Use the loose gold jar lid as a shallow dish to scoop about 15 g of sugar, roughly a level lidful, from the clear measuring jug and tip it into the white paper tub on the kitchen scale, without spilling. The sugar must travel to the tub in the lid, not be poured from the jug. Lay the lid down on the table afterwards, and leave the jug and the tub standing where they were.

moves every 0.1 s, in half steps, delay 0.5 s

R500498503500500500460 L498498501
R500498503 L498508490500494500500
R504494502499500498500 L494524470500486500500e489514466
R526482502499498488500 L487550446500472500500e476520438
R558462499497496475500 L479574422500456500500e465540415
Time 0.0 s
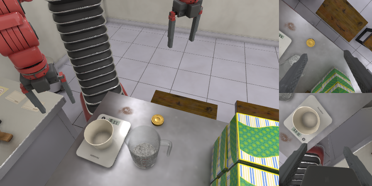C548 R434605333500600500409500458080e404535374 L537584387500600500591500542080e522522434

R592442499495496462500e499494496 L466590414500446500500e452546404
R615424500494494453500e499488496 L456594413499442498500e443550408
R624412503492494447500 L444590430500440497500
R623408509491492445500 L434580441499438496500
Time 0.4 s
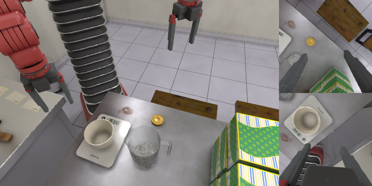C548 R436604334501600499409501458051e404535374 L536587383499600500588501548080e521523429

R618408512490494444500e491506501 L430566456499442496500e443556457
R611410515490494444500 L433554471498450497500
R603408518490494444500 L448538485499464498500e471550486
R596408523489494442500 L469518495
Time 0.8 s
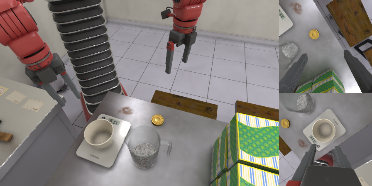C548 R452594333524597497413520455040e404534373 L530602369499600500569501572080e513530415

R587408527489494442500
R577412529489494442500 L494500502
R559420529491494448500 L498500504500498500500
R543434526492496457500
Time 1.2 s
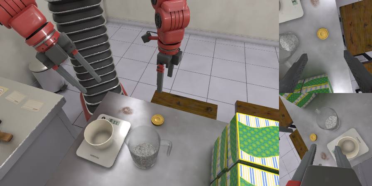C548 R471579334553585493424543450040e403537374 L520612362500600500545499589080e505538410

R527454521494498470500
hold
hold
hold
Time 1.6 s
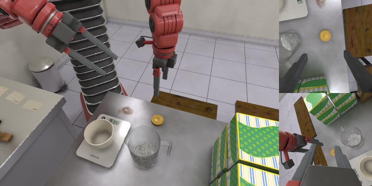C548 R484565339576564491442560445040e404546378 L518613362500600500542500591080e504540409

hold
hold
hold
R498496504 L497496507
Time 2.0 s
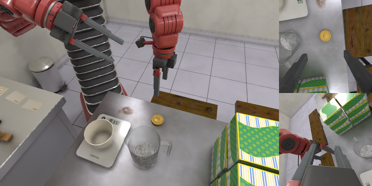C548 R488560341584554490451565443040e405551380 L518613362500600500541500591080e504540409

Re493492497 L496496508
R498496504 L496496508
hold
R499498506
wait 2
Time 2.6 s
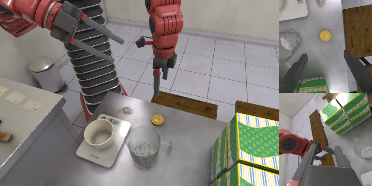C548 R487560341584554490451566443040e405551380 L518613362500600500542500591080e504540410

L498498504
R500506503e499508496 L499506506e500512497
R500518503e499520496 L499518506e500524497
R500534503e498536497 L499534506e500540497
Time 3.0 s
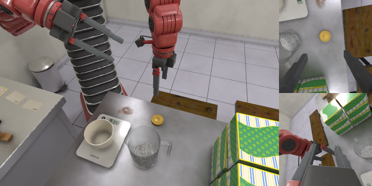C548 R487559341584554490451566443040e405551380 L518613362500600500542500591080e504540410

R500548503e498550497 L500548503e499550496
R500562503e499562498 L500560503e499558496
R500570503e502570499 L497568502e499564496
R500568503e502570499 L498568504e499564496
R500562503e500564497 L498562504e499562496
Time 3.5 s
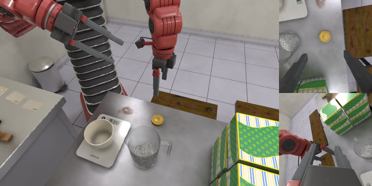C548 R487563341584554490451566443040e405554380 L518617362500600500542500591080e505543410

R500560503e498560497 L500560503e499560496
R500556503e498558497 L500556503e499558496
R500558503e498560497 L500558503e499560496
R498558501e498560497 L498558504e499560496
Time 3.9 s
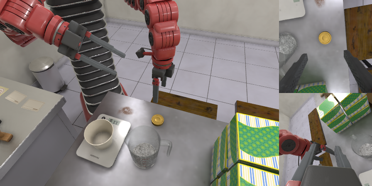C548 R487573341584554490451566443040e405564381 L518627362500600500542500591080e505554410

R500558503e498560497 L498558504e499560496
R500556503e498558497 L500556503e499558496
R498558504e498560497 L500556503e499558496
R500554503e497558495 L500554503e499556496
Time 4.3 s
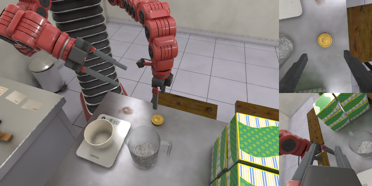C548 R487584341584554490451566443040e405574381 L518638362500600500542500591080e505564410

R498546501e495550493 L498546504e499552496
R498532501e497536492 L498532504
Re498520494
hold
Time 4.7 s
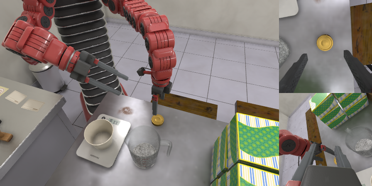C548 R487594341584554490451566443040e405584381 L518648362500600500542500591080e505574410

R501500504
hold
L500500503
hold
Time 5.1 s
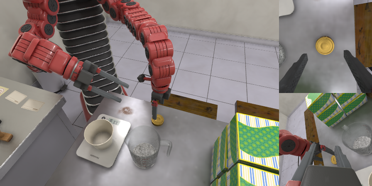C548 R487600341584554490451566443040e405591380 L518653362500600500542500591080e505581410

L500498503500500500497
L500506503
L500516503
L500536503
L500554503
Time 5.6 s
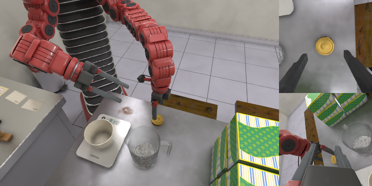C548 R487600341584554490451566443040e405591380 L518653362500600500542500591080e504581410

L500568503
L500574503
L498568501497500500500
L498554501
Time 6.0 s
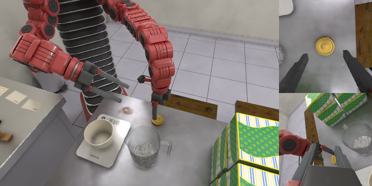C548 R487600341584554490451566443040e405591380 L518655362500600500542500591077e504582410

L500536503
hold
hold
L498498501500500500460
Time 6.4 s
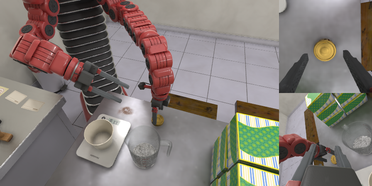C548 R487600341584554490451566443040e405591380 L518666362500600501541499591077e504589409

L497498502500500500460
L497498502500500500460
hold
L501496504500500500460
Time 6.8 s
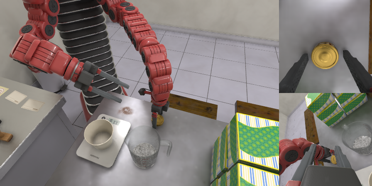C548 R487600341584554490451566443040e405591380 L518672362500600500541500591077e504592409

L501496504500500500490
L500496503500500500490
L497488502498500501490
L497474502
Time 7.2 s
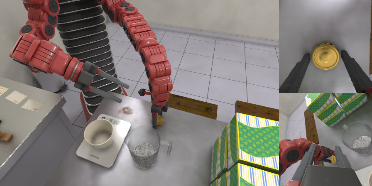C548 R487600341584554490451566443040e405591380 L518672362500600500542500591060e503593409

L496456501492500506500
L493442497486500512500
R504502502 L487434492479500519500e543488541
R511508502 L482432485471500525500e551484552
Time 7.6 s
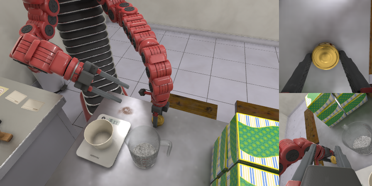C548 R487600341584554490451566443040e405591380 L518672362500600500541500591059e503592408

R526522499 L483426475466498528500e554488550
R544538496499498498500 L482422471464498532500e556486549
R547540497e519510499 L484414463462498534500e552494539
R532530497e515510497 L487408458462498534500e548500530
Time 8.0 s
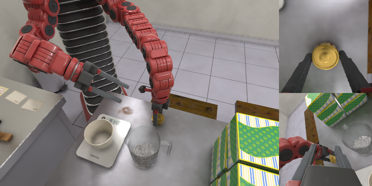C548 R487600341584554490451566443040e405591380 L517664361495600494541508591059e507591413

L488400452462498534500e544502518
L489396449462498534500e540494511
L489390442462498534500
L490384436462500534500
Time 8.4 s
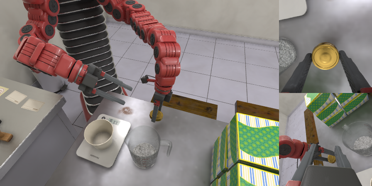C548 R492604340584554490451566442040e407593380 L514654357482596478538528588059e516588421

L492390440466498528500
R500498503 L493404449470498523500
R500498503 L495434465480498517500
L498460480
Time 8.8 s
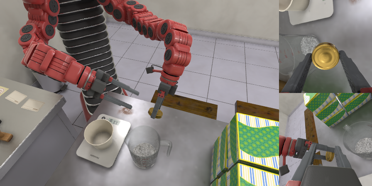C548 R495607340584553490452566442040e408594380 L513636347463582457528555579059e522588424

hold
hold
hold
hold
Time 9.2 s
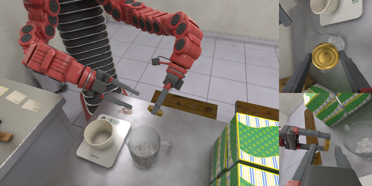C548 R495607340584553490452566442040e409594380 L512622339453569445519569570059e526580423

hold
R513506501
R528516498
R548530496
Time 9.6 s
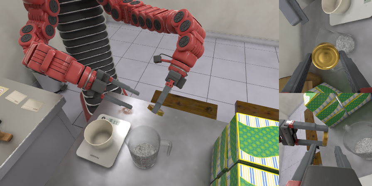C548 R495607340584553490452566442040e409594380 L512619337451566442517572567059e526579423

R561538494500502500500
R560536492
R550530494500502500460
R532516497
hold
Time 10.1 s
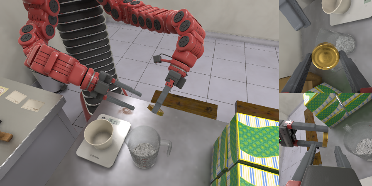C548 R499610340584553491452566442040e410593380 L512619337451566442517572567059e526579423

hold
hold
hold
L496496505500500500518
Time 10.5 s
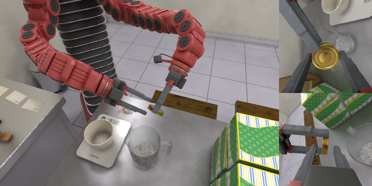C548 R508615338584553491452566443021e416593378 L512619337451566442517572567059e526579423

hold
hold
hold
R498496501 L497498502
hold
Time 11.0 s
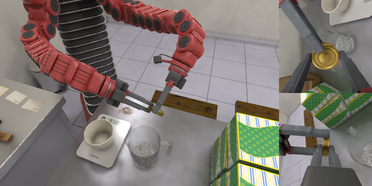C548 R509615339584553491452566443013e416593378 L512619337452566442517572567059e526579423

L498496504
L506486513
L516474523
L526466530501492504500
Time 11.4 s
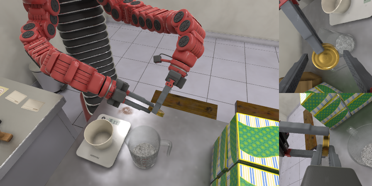C548 R509616338584553490451566443013e416593379 L512619337452566442517572567077e526579423

L533468530504484509500
R498498504496500501500e500500497 L537484518509466520500e519522523
R495502503488498504500e500498507 L536502499515452529500e509534516
R487508509468494510500e504516527 L530528484517440539500
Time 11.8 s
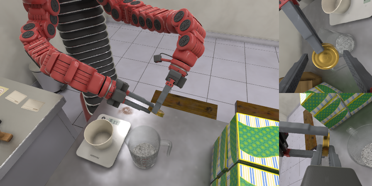C548 R509616338584553490452566443013e416593379 L513617338452566442517572567077e527579424

R479510512445490516500e521544554 L525542473517432545460
R475504517432486521500e548564579 L521548471516430547500
R470500513425486525500e574568595 L521548473514430549500
R466496511425486533500e590556598 L516550474511430551500
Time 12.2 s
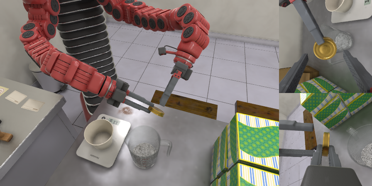C548 R509616338584553489451564441013e416592379 L519614341455565438500569572077e530582428

R462494512426486537500e592542594 L516552474508430553500
R461488517425486543500 L511558478507430556500
R459478521424484548500 L511558478504430558500
R460462526423482554500e576492591 L506564481502430562500
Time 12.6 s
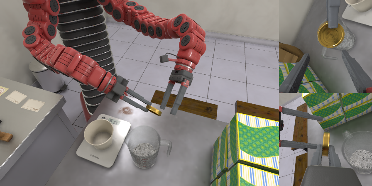C548 R506616340580555476452536420013e422601390 L523622337465561429456556570056e527593429

R461448527424482558500e573480583 L506568484499430564500
R460436530426482562500e567462585 L504562488498438560500
R461422532429482566500e563450587 L501546492496452547500
R462412534433482569500e557440582 L498530497497470531500
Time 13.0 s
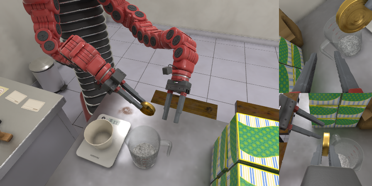C548 R499614343569558456458482411013e436606406 L526633332478555419415529544037e520608430

R463398538436482572500e553432580
R465396537443484569500e542432571 L498506501
R470406533453486562500e533440555
R477426523466492546500
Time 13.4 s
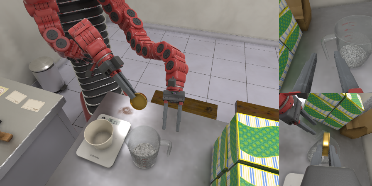C548 R493605346557557441477442422013e447601420 L527642330488549414401502515037e511622430

R487454516481494528500
hold
hold
hold
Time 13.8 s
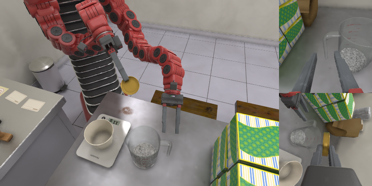C548 R488590352541555427511418444013e454591432 L527644330490548413401495509037e509625431

R498496501
hold
hold
L497496500
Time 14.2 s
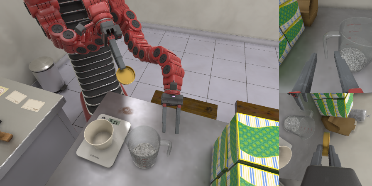C548 R486585354536554424523416452013e456587435 L527644330490548413401495509037e509625431

R497498500 L498496497
hold
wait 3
L497502492
L496510481
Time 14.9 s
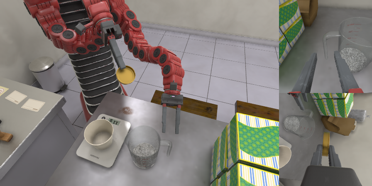C548 R487585353536553424523416452013e456587435 L527644329490548413400495509037e509624430

L494520463500498500500
L493526449
L492530440
L494530439
L496526449
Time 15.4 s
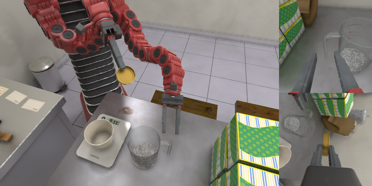C548 R487585353536553424523415452013e456587435 L527644328490548413401495509037e509624430

L498518462499496498500
L501508477
R497496502
hold
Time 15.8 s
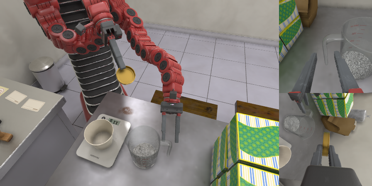C548 R486585353536553424523415452013e456587435 L525650319490548413401495509037e513618425

L497496502500498500462
hold
hold
R498498501
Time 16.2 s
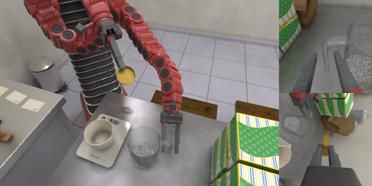C548 R487585353536553424523415452013e456587435 L525653313491548413400495508037e513614420

hold
hold
hold
L497484502
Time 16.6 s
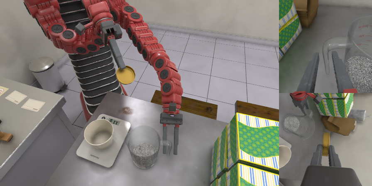C548 R486585353536553424523415452013e456587435 L525653313492548413400495507013e513614420

L497470502
L497446502493502497500
L494428502488504496500
L494416502479506490500
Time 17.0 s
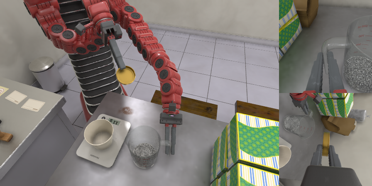C548 R487585353536553424523416452013e456587434 L525653313492548412400495507009e513614420

L490410500469508487500
L493406500463510482500
L488404501459512480500
L487402502457510477500
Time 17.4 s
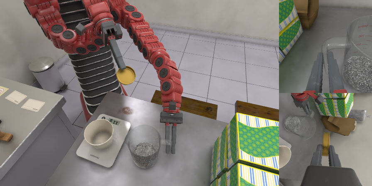C548 R487585353536553424523416452013e456587435 L526647313492546411400498507009e514611421

L488398504454510476500
L483400507457510477500
L487394509456510475500
L486396512457510474500
